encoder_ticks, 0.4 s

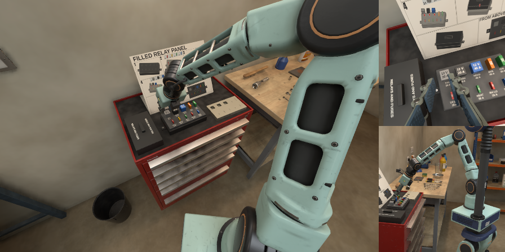R joints 16 30 57 115 120 -27 46, 513 296 123, 42 28 -86, 56 -83 0, 32. Torso joints 436. Camera -3 142 609, 65 6 -76, 9 -100 0
2229,2386,2700,3358,3417,1744,2575,32,436

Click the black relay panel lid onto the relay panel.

2057,2355,2659,3375,3375,1712,2755,32,436
